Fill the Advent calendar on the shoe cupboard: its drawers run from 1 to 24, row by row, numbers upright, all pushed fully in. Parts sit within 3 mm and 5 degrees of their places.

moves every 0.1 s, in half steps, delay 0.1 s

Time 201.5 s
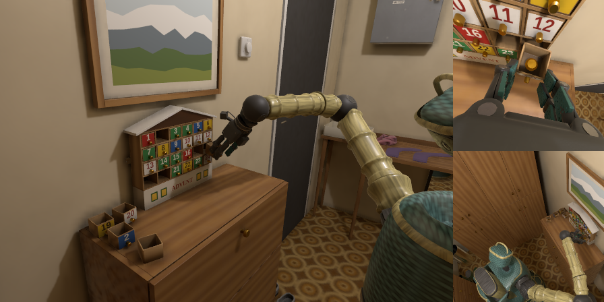C518 R492577494454577544570501571049e617541536

R492502504
R494504500
R495506496
R496508494
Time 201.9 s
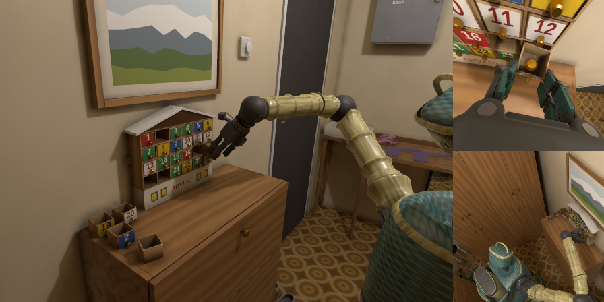C518 R490578495453577544570502571049e616541536

R495506496499498497500
R493502502497494495500
R492500506494492494500
R491498508494490494500
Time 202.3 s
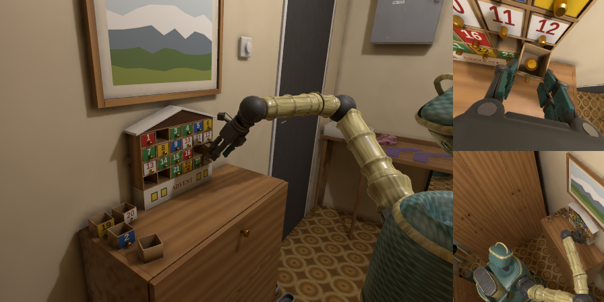C518 R490578495454578543569501572049e616541536

R493498508494490492500e497514508
R494498506494492492500
R492498506494492492500
R494498506494492492500
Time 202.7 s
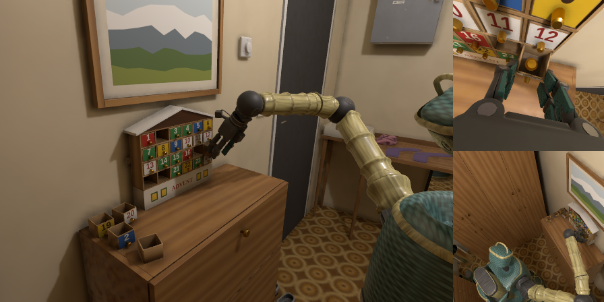C518 R489577497456582537565501576049e616543537

R493498508494492494500
R493498508496492494500
R493496508496492494500
R493496508496494494500
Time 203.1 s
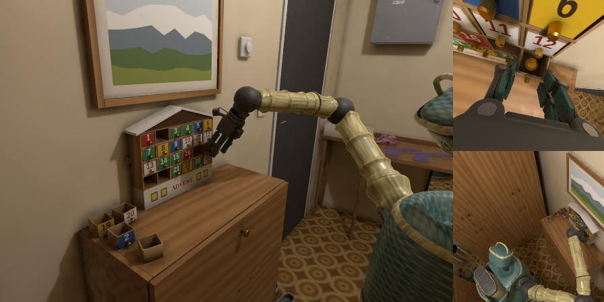C518 R488576498458585532561500579049e616544538

R491498508
R492498506
R490500505
R492500506
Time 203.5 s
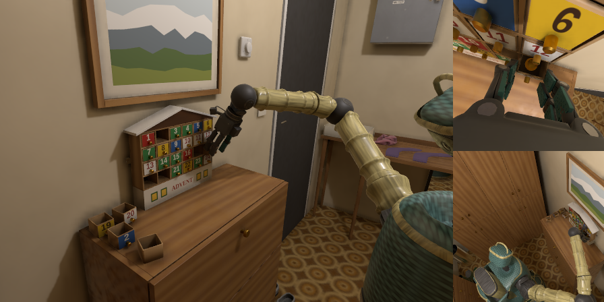C518 R486575500459587529559501581049e615544538

hold
hold
R501500498501500498512
hold
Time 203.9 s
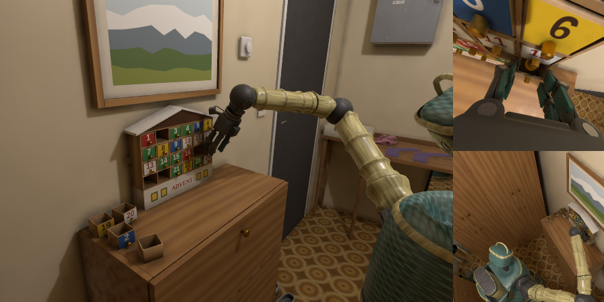C518 R485575501459586529559501581049e614544538

R498500499500500500500
hold
R501500498
R512502489
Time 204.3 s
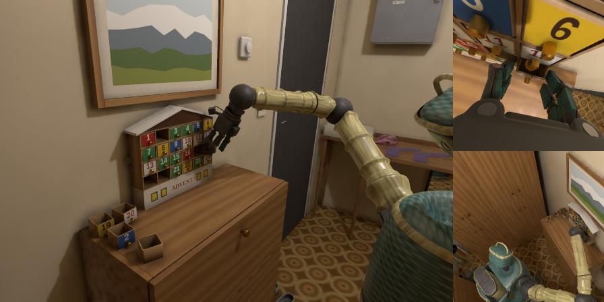C518 R485575501460587529559500581061e614544537

R527504477
R528504478e513506506
R518502485
R506502494
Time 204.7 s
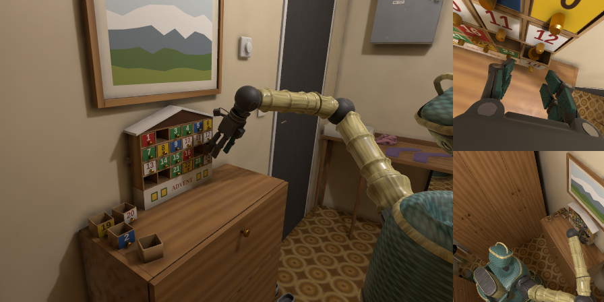C518 R490576497459586530559500581061e616544538

R503500497
hold
R501500498500500500468
hold
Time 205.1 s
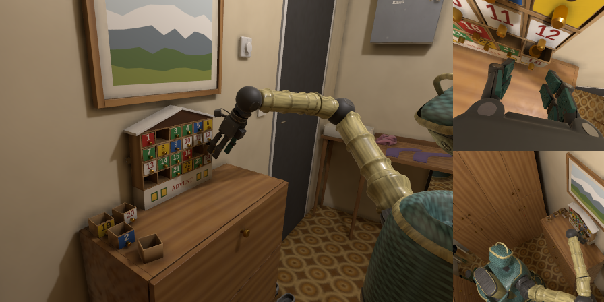C518 R491577497460587529559500581061e617545538

hold
hold
hold
hold
R497498501
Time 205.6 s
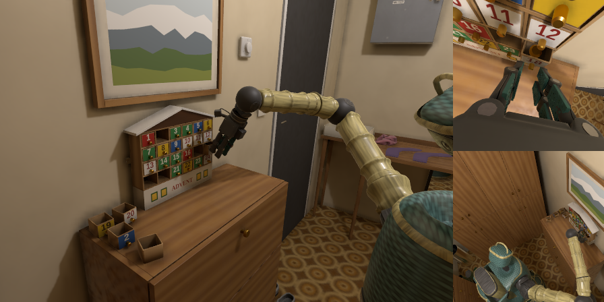C518 R491577497460587529559500581029e617545538

R486498510
R476500515
R473502518
R476500515
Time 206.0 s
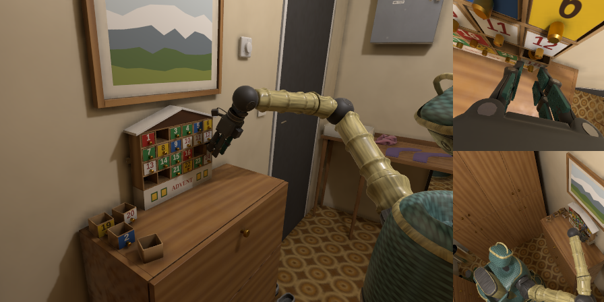C518 R487577499460587529559500581029e616544538

R486498510
R494500504
hold
hold
R508500494
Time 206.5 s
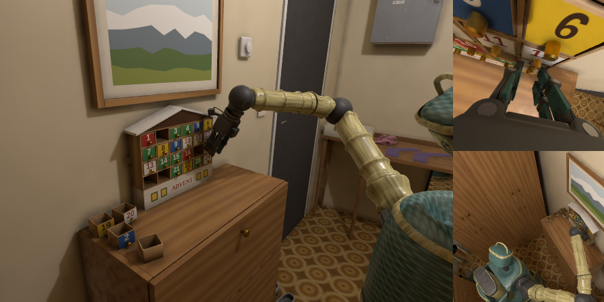C518 R485576501460587529559500581029e614544538

R518500483e509504503
R523502457500494500500e506504502
R516506434500484500535e499496497
R496510412500474500500e482490492
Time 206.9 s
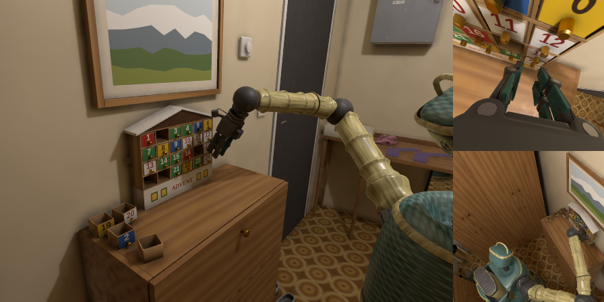C518 R488577495459587528557501582029e615545538

R478514402500468500500e465488486
R466516398500464500500e453490482
R465514398500462500500e449490481
R465516398498462499500e445492482
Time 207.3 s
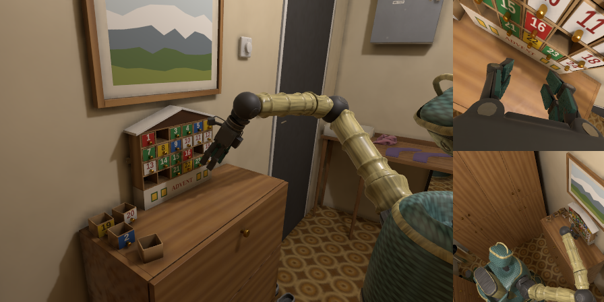C518 R484580474453586518535500594064e608542535

R465516398498464499500e444494479
R464516399498462499500e442496479
R464514399499462502500e441498476
R465514398497462501500e437500475
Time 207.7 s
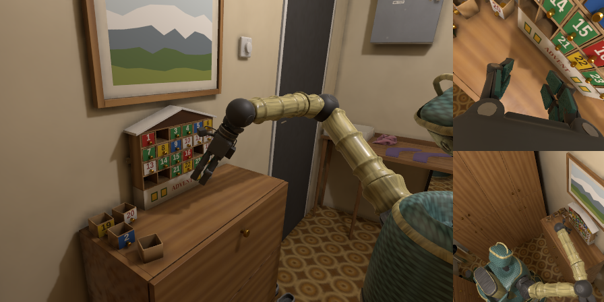C518 R476583452450587505509500600064e596540530

R465516398498462499500e434504472
R464516399500462500500e432506471
R464516399499464502500e430508468
R465514398497464501500e429510466
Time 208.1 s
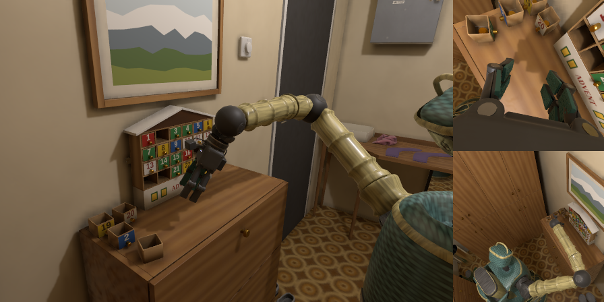C518 R469587431451587491481499598064e582540523

R466514400498464499500e430514464
R467514409498466499500e434516465
R470512418499468502500e441516468
R478510434499474502500e452514473
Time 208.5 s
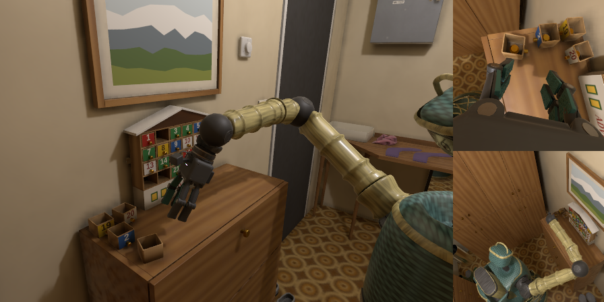C518 R462590410456587479457500590064e566542515

R482508448497480501500e461514477
R487504462497486501500e473510485
R491502476500492500500e482508490
R496500488500496500500e491504495
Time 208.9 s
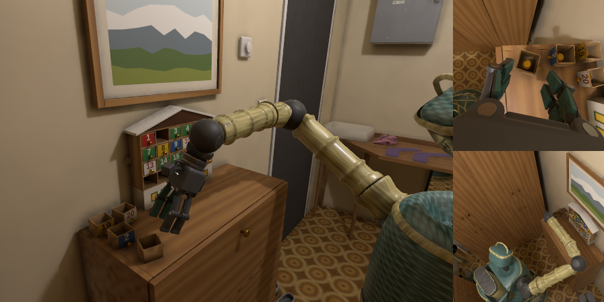C518 R458591400458587473445500584064e558544510

hold
hold
hold
R497518495500504500500
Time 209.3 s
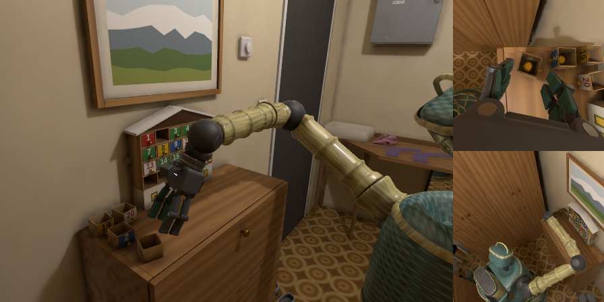C518 R458591399459587472444500583064e557545509

R495534490500508500500
R488544485500506500500
R483542488500504500500e480512491
R486534491e481514494
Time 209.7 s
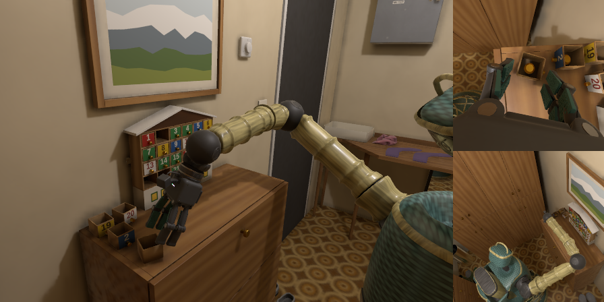C518 R456599397458587474448500585064e555545507

R489522494e489510496
hold
R501502498
R501500498500500500475
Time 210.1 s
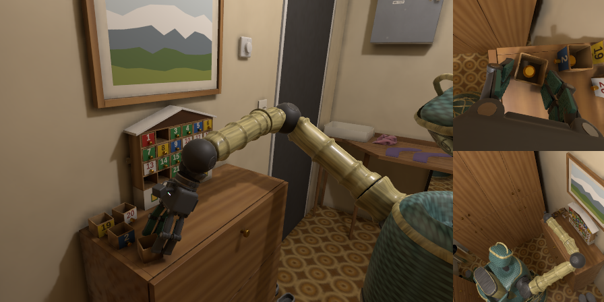C518 R454603396458587474448500586064e552547506

hold
hold
hold
hold
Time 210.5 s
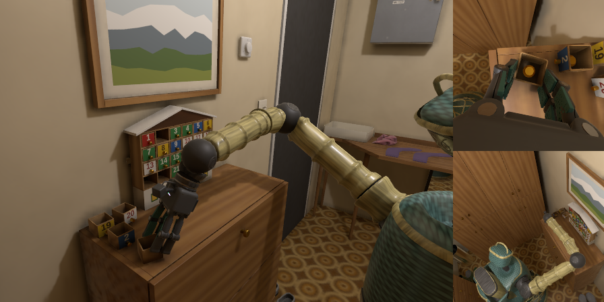C518 R454603396458587474448500586051e552547506

hold
R500490500499504502500
R500482500499508502500
R500480500500516500500
R499486497500526500500e503470478
R499490497502532501500e504462470
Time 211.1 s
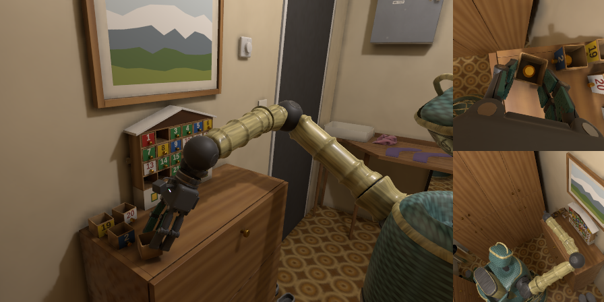C518 R454600396456586476454501589051e553544504

R499494497502536501500e502458463
R497494497502538501500
R499496497500538500500
R499496497500538500500e499464458
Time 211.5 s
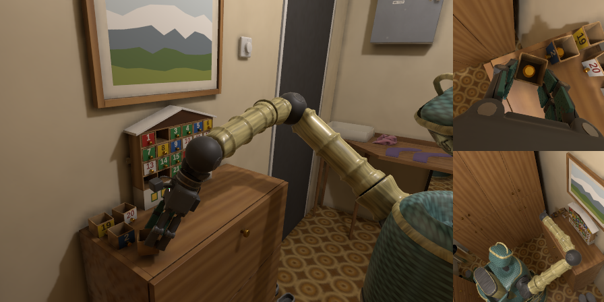C518 R454599395451586489478500598051e554535497

R499496497500538500500
R499498497502538501500
R499498496502536501500e494470454
R501498496500538500500
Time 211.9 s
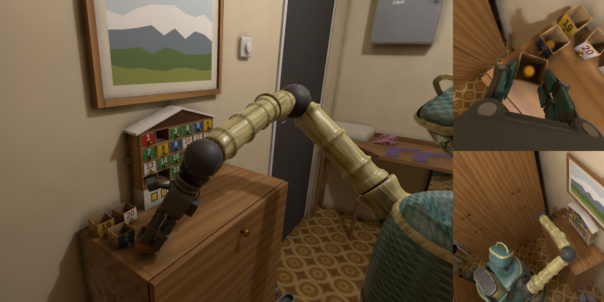C518 R453598395450586503507500600051e554527487

R498500499500538500500
R499498497502538501500e493478451
R499498496502536501500
R499500497500536500500
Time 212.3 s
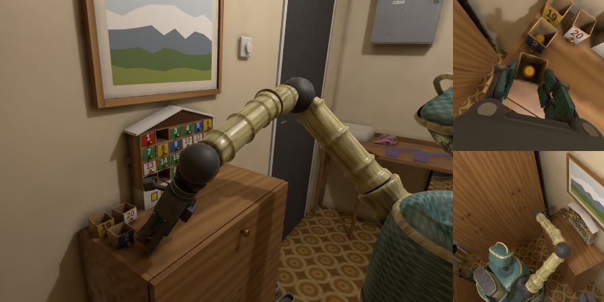C518 R453598394453586517535500594051e552522477

R499500497500538500500
R501500496500538500500e487488451
R499500496500538500500
R499500497500538500500
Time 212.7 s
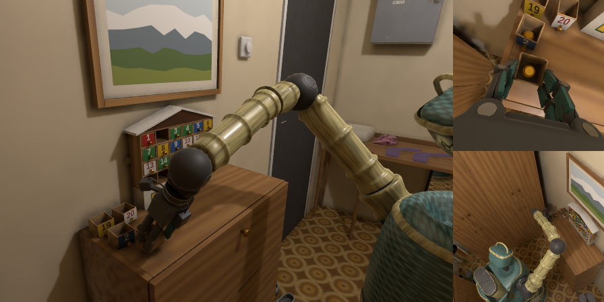C518 R453598394459587529559501580051e550519467

R501498498502538501500e488496454
R501500496503538499500
R499502497501536498500
R499500496500536500500
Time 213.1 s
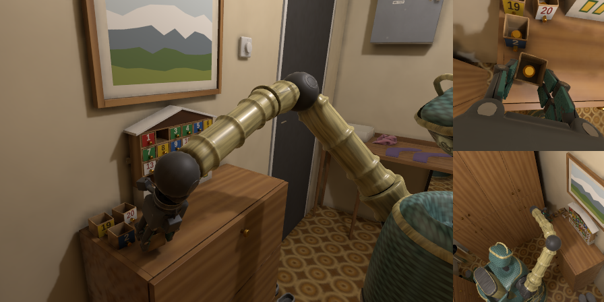C518 R453598393470587540580500560051e548518457

R501500496499538502500e485502463
R501502498502538501500
R499504497500538500500
R499504496500536500500e484508467
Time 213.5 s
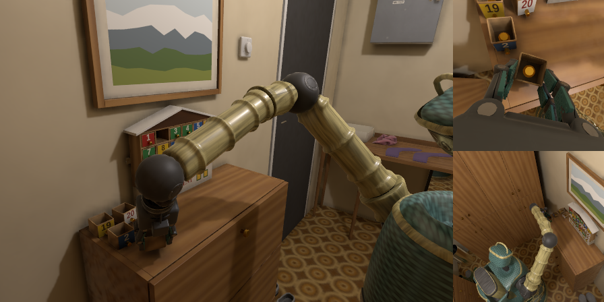C518 R453598393482587547593500536051e545518448

R501502496502534501500
R499504497502532501500
R499504496500530500500e486512479
R501504498500526500500
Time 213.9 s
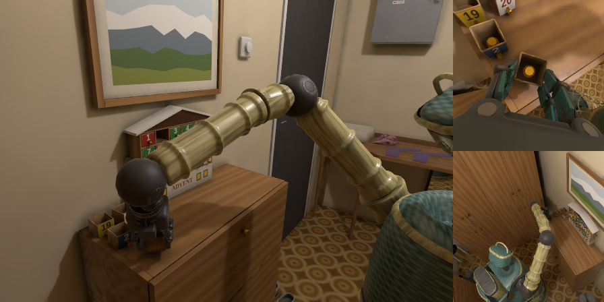C518 R453599392495586550599500510051e542519441

R500506500500520500500
R501506498500516500500
R501510496500514500500
R500512500
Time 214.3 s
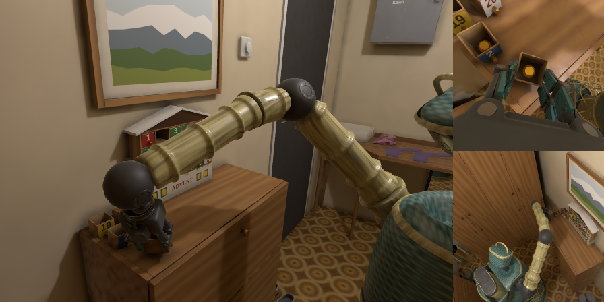C518 R453600392503587550600500494051e540521438

R500512500
R500508500500500500500
hold
R500500500
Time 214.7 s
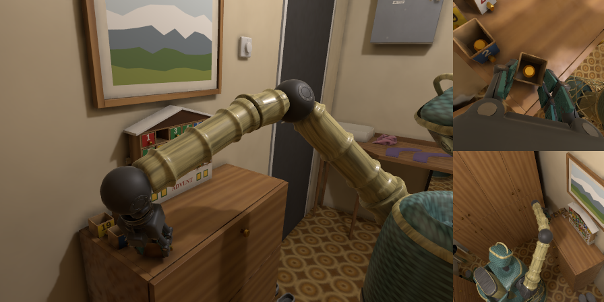C518 R453603392505587550599500490051e539522437

Re496504505
hold
hold
hold
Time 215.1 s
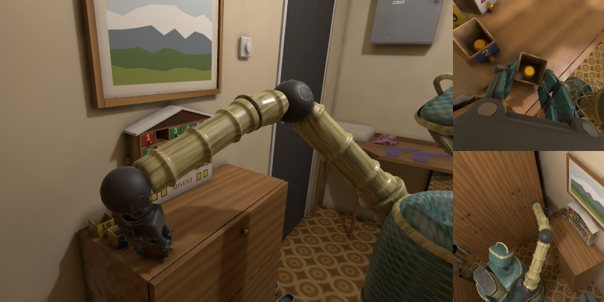C518 R453603391505587550600500490051e539522438

R500502500
R500504500
R500500500
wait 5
R500500500500500500513
hold
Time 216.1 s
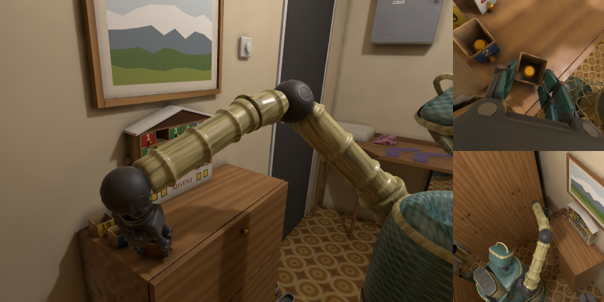C518 R453603391505587550600500490051e539522438

hold
hold
hold
R500490500
R502476501
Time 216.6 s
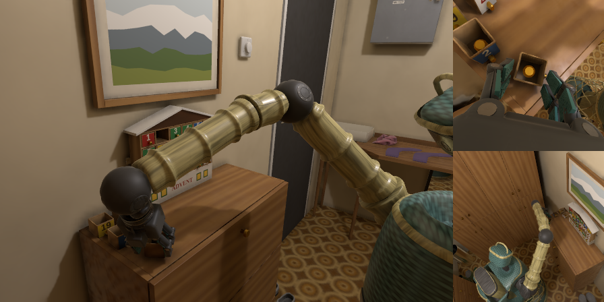C518 R453603392505587550600500490064e539522438

R504458501500496500500
R506446502500490500500e519482506
R508456503500480500500e522480518
R513478504500470500500e523480527
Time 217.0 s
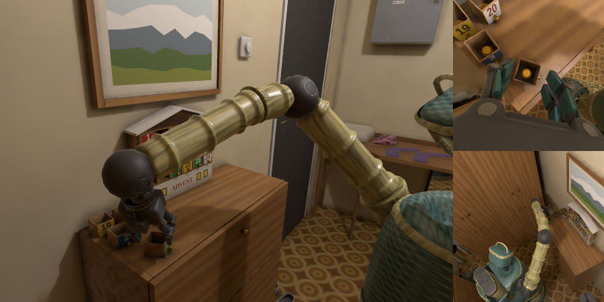C518 R454594392502587550600500495064e542519438

R516492503500464500500e525482534
R518496504500462500500e523484537
R517500506500462500500e523486539
R517502506500462500500e522490541
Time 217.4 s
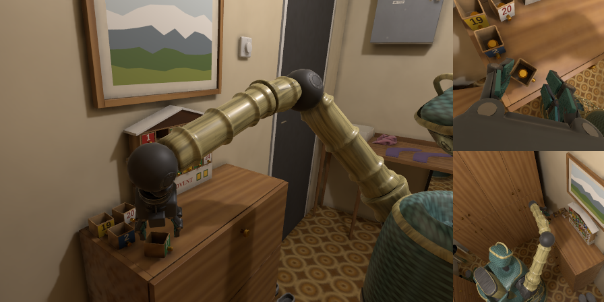C518 R457592393488587549597500522064e547515445

R516502503500462500500e522492543
R515500505498464499500e521494545
R517500506499464497500e520496547
R517500506501462498500e520498549
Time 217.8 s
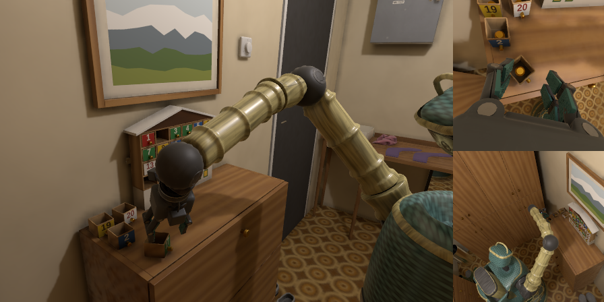C518 R461592394475587544587500549064e552513454

R518500504500462500500e522500549
R518502504500462500500e521502551
R518502504498462499500e520506553
R515500505498464499500e518508554
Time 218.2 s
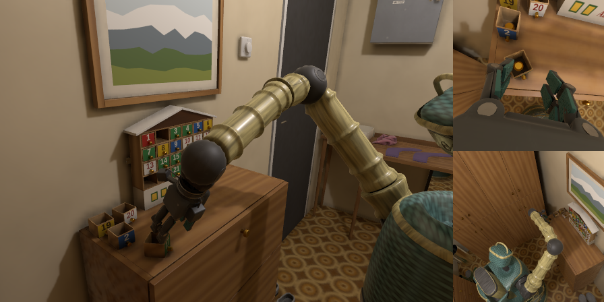C518 R464593395464586535570500572064e556513465

R515500505500464500500e518512554
R518500504500462500500e518514554
R518502504500462500500e517516556
R518502504498462499500e515520556
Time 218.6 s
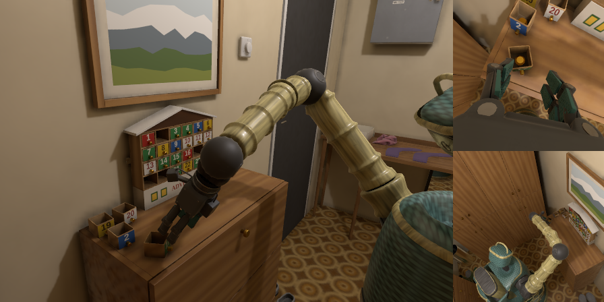C518 R468593396456586524547500588064e560515477

R516502503499464497500e515520551
R513502504501468498500e514520547
R512500502500474500500e510520539
R510500501500478500500
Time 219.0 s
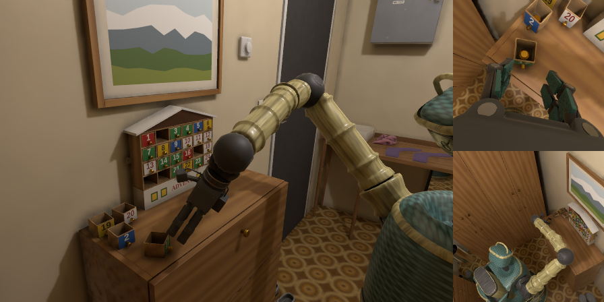C518 R471593397451587512523499597064e563519488

R508502503500484500500
R504500499498490499500
R503500499498494499500
R502500501
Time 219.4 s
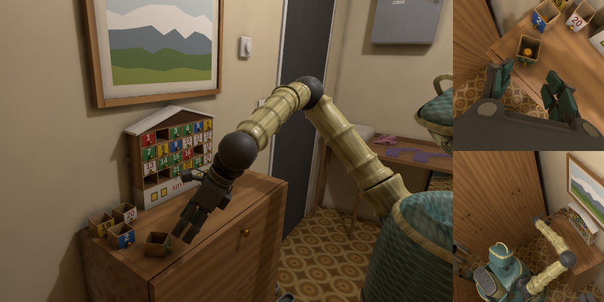C518 R473593397450587506512500599064e565522493

hold
hold
R490506492500500500497
R478514484500498500500
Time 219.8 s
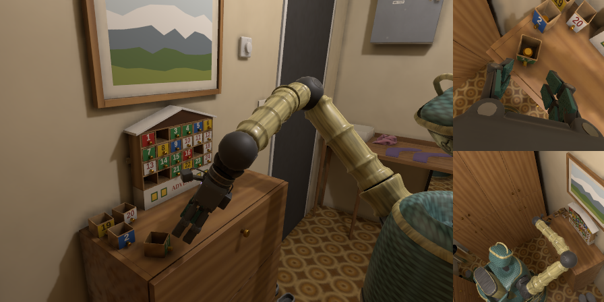C518 R473593397450587505511500599064e565522494

R471534486e467514485
R468550494e465522491
R470548501e469522492
R472534503e477518494
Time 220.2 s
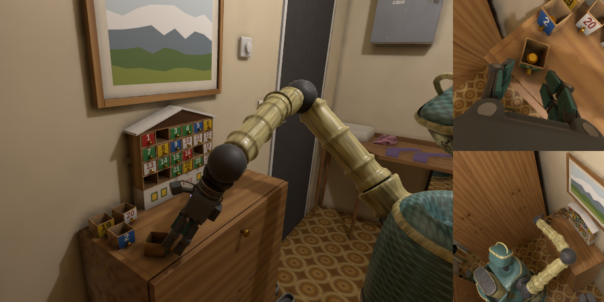C518 R466601395451587505511500599061e559525491

R478518501e484512497
R483510501e489508496
hold
hold
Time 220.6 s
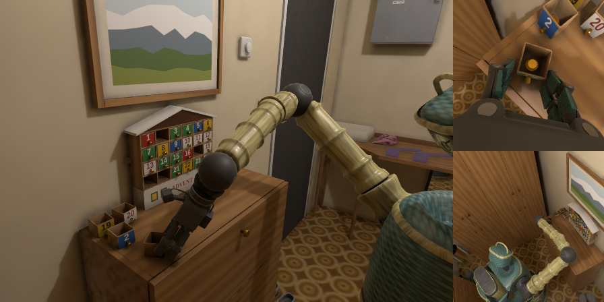C518 R462605395450587505511500599061e555528490

R500498500502500501476
hold
R500500500
hold
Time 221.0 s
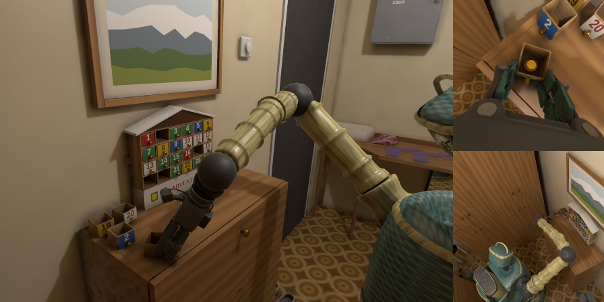C518 R462605395450587506511499599049e555528489

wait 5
R500502500
hold
hold
R500488500
R503474505
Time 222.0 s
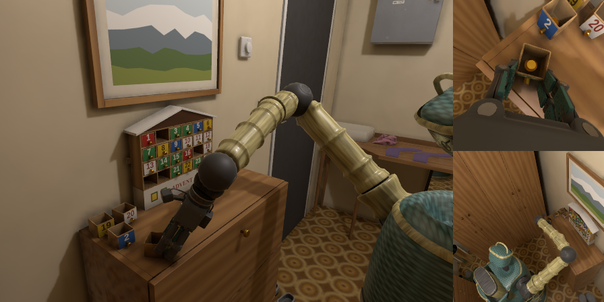C518 R462605396450587506511499599049e555527489

R508454520500504500500e525488515
R514440540499510502500e539484523
R522444566501516504500e554482535
R530456586503520505500e564482542
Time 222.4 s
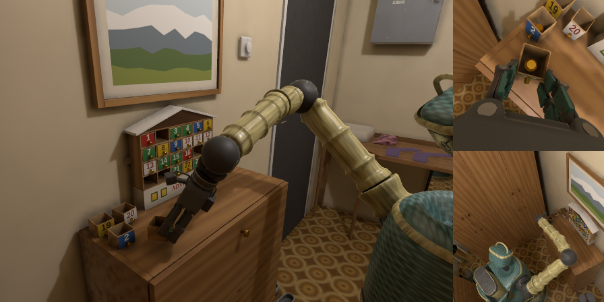C518 R464595402450586508516500599049e560525492

R534468595504522506500e567486545
R532474599504524506500e567490545
R534478602503526505500e568494544
R534478600503524505500e568496544
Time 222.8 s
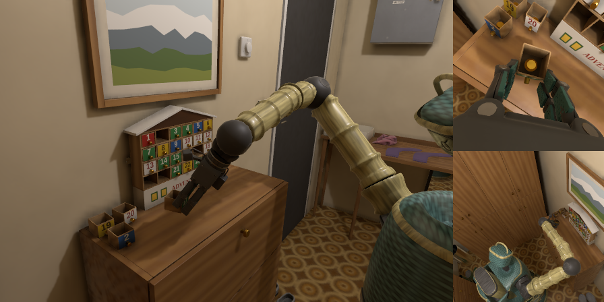C518 R471588423448583518531499595049e574522502

R535478602504524506500e566500541
R535478602504526506500e565502540
R536478601503526505500e563506538
R534480600503524503500e564506536
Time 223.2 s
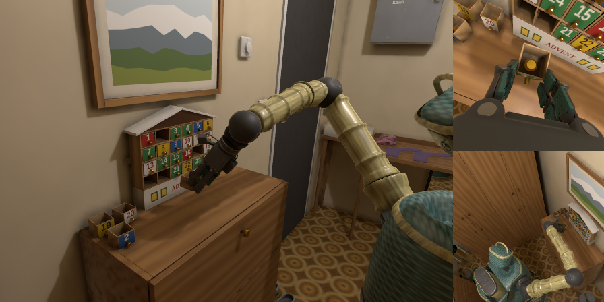C518 R478583445448581528548500588049e589523513

R534478600504524506500e563510533
R532478599504524506500e559512532
R529480592503522505500e552512528
R520484585503520503500e543512523
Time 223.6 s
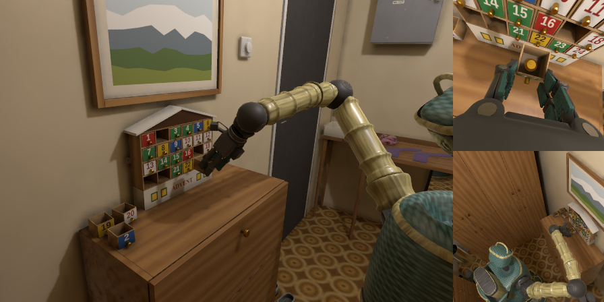C518 R485579466451578538562501578049e603525521

R508486570503516503500e528512516
R499490554503512503500e515510511
R491494535
R489498520
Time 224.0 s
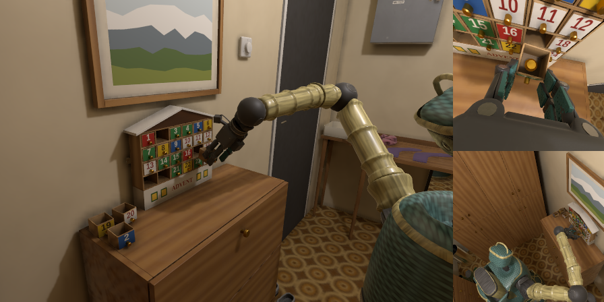C518 R487576480453577544570501572049e610528525

R491500508
R497500503500502500500
R500498500
hold
